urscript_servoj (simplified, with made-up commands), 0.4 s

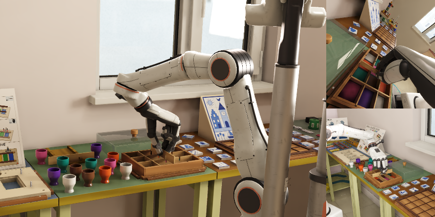R joints 0 15 96 -72 104 85, 554 -154 842, -3 -7 -100, -33 -94 8, 0, tips 22 57 176, 34 76 178, 10 76 178, -15 61 79, -31 60 72. Torso joints 281. Base. Camera -564 1143 1382, 64 -74 -22, -75 -66 4
servoj([0.0063, 0.2573, 1.6794, -1.2495, 1.8210, 1.4760])
rq_move(255)
set_thumb([0.022, 0.057, 0.176])
set_index([0.034, 0.076, 0.178])
set_middle([0.010, 0.076, 0.178])
set_ring([-0.015, 0.061, 0.079])
set_little([-0.031, 0.060, 0.072])
set_torso([0.281])
set_base([0.000, 0.000, 0.0000])

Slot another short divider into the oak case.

servoj([0.0075, 0.2643, 1.6776, -1.2477, 1.8160, 1.4806])
set_thumb([0.026, 0.089, 0.163])
set_index([0.031, 0.062, 0.171])
set_middle([0.008, 0.061, 0.169])
set_ring([-0.015, 0.062, 0.079])
set_little([-0.030, 0.060, 0.073])
